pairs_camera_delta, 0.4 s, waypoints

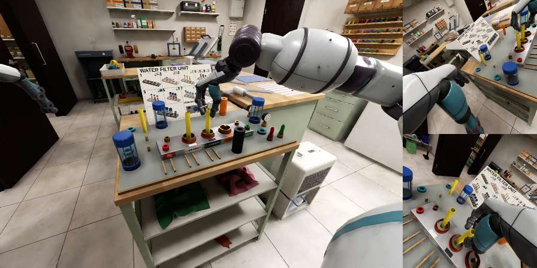R 27 -89 597, 1 84 54, -68 -40 62, 20, tips 21 37 153, 34 77 154, 8 78 154. L -445 -38 380, 1 85 53, -14 53 -84, 119, tips 21 14 152, 30 -130 154, 6 -130 154. Camera 392, 0 -85 -52

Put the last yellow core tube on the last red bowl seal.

R: position x=+0 y=-21 z=-13 grip=+6 thumb thumb_x=+0 thumb_y=-2 thumb_z=+0 index index_x=+0 index_y=+5 index_z=+0 middle middle_x=+0 middle_y=+3 middle_z=+0 | L: position x=-1 y=+0 z=+0 rotation rx=+0.0 ry=-0.3 rz=+0.0
